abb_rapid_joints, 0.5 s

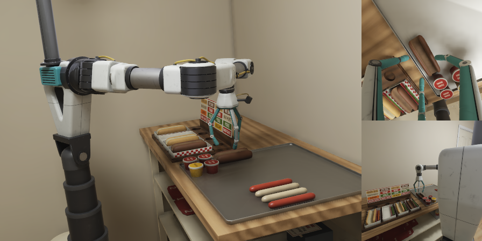R joints 78 79 -79 101 -92 87 21, 451 -412 72, 1 3 -100, -100 -1 -1, 83, tips 0 -47 199, 42 24 200, -42 24 200. Torso joints 387. Base. Camera -625 -1296 504, 67 71 -23, 71 -70 -10
MoveAbsJ [78.0,79.4,-79.4,100.9,-91.9,86.7,20.6], vmax, fine, tool0;
g_MoveTo 83.0;
Set_thumb [0.0,-47.4,199.3];
Set_index [41.6,24.0,199.7];
Set_middle [-41.9,24.1,199.5];
Set_torso [387.3];
Set_base [0.0,0.0,0.0];

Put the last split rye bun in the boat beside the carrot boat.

MoveAbsJ [77.0,79.8,-79.8,100.1,-92.5,85.3,19.5], vmax, fine, tool0;
g_MoveTo 83.1;
Set_index [42.0,24.2,199.7];
Set_middle [-41.4,24.3,199.7];
